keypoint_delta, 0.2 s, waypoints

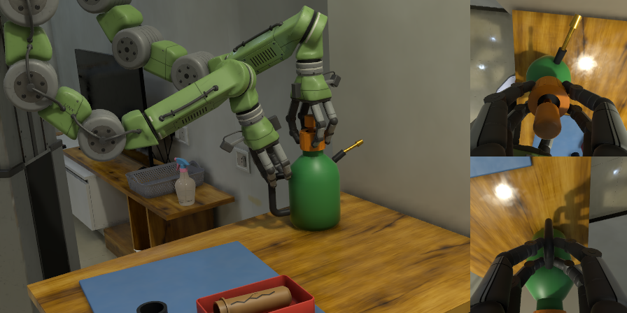R 64 448 1384, 32 94 10, -30 0 96, 10, tips 19 -12 146, 18 14 146, -18 14 145, -18 -13 146. L 150 370 1410, 0 100 0, 57 0 -82, 39, tips 19 27 146, 18 -28 146, -18 -27 146, -18 27 146. Base. Camera 580, -2 27 96, 100 8 0

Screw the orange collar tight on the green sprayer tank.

R500500500497500509503500490t500524487i501464477m501467481r501531484 L500500500490500512509500489t500476491i500536485m500535485r500464485 B500500500
